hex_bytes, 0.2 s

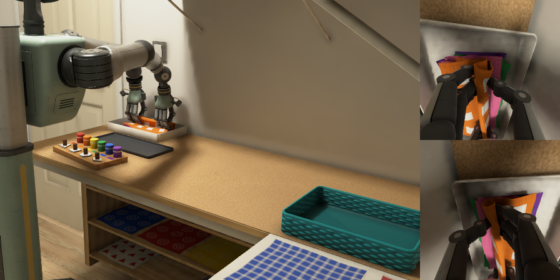R -179 549 2109, 8 99 11, -57 14 -81, 0, tips 0 -3 141, 23 13 147, 0 12 149, -23 14 147. L -321 547 2201, 8 99 11, 58 -14 80, 0, tips 0 3 141, 23 -22 146, 0 -13 150, -23 -20 147. Base. Camera 1373, 1 28 96, 100 -3 0

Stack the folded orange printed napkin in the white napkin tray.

8098157F3800800800FFF800800800800800800800800800800800800800800800800800800FFF800800800800800800800800800800800800800800800
